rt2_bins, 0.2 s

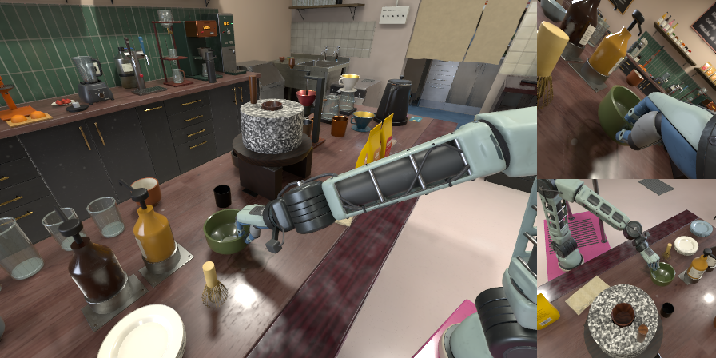R 714 371 963, 24 11 -96, 87 41 26, 0, tips 12 32 104, 20 42 106, 5 45 105, -8 34 50, -18 34 45. Camera 323 547 1406, 71 -45 -54, -54 -84 -1

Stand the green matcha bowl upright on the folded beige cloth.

0 128 128 132 128 128 128 255 128 128 128 128 128 128 128 128 128 128 128 128 128 128 128
